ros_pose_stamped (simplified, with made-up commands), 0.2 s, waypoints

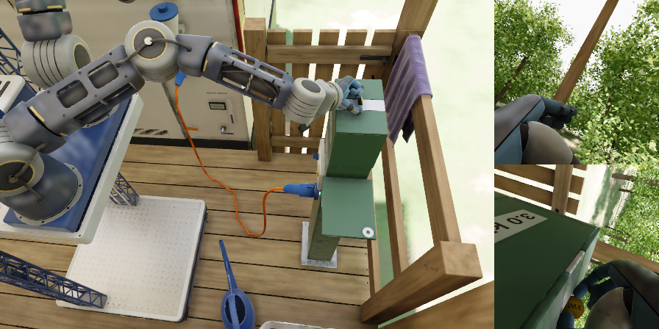R 924 170 1110, 82 0 -57, 0 100 0, 13, tips 14 21 91, 15 55 91, 5 38 54, -9 36 48. L 456 417 1320, 77 -64 6, -56 -71 -43, 81, tips 13 10 103, 18 -89 104, 3 -89 105, -11 -90 102. Camera 768 -418 1757, -14 51 -85, 99 12 -9
right_pose: {position: {x: 0.9239, y: 0.1704, z: 1.1101}, orientation: {x: 0.002, y: 0.887, z: 0.000, w: 0.461}}
right_gripper: {position: 0.0127}
right_thumb: {thumb_x: 0.0144, thumb_y: 0.0213, thumb_z: 0.0909}
right_index: {index_x: 0.0148, index_y: 0.0554, index_z: 0.0914}
right_middle: {middle_x: 0.0054, middle_y: 0.0377, middle_z: 0.0544}
right_ring: {ring_x: -0.0086, ring_y: 0.0356, ring_z: 0.0478}
left_pose: {position: {x: 0.4556, y: 0.4168, z: 1.3200}, orientation: {x: 0.577, y: -0.371, z: 0.723, w: 0.088}}
left_gripper: {position: 0.0806}
left_thumb: {thumb_x: 0.0126, thumb_y: 0.0103, thumb_z: 0.1033}
left_index: {index_x: 0.0178, index_y: -0.0890, index_z: 0.1043}
left_middle: {middle_x: 0.0033, middle_y: -0.0895, middle_z: 0.1053}
left_ring: {ring_x: -0.0106, ring_y: -0.0901, ring_z: 0.1021}

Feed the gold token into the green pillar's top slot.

right_pose: {position: {x: 0.9238, y: 0.1705, z: 1.1101}, orientation: {x: 0.001, y: 0.887, z: 0.000, w: 0.461}}
right_gripper: {position: 0.0096}
right_thumb: {thumb_x: 0.0143, thumb_y: 0.0227, thumb_z: 0.0903}
right_index: {index_x: 0.0148, index_y: 0.0534, index_z: 0.0909}
right_middle: {middle_x: 0.0054, middle_y: 0.0378, middle_z: 0.0543}
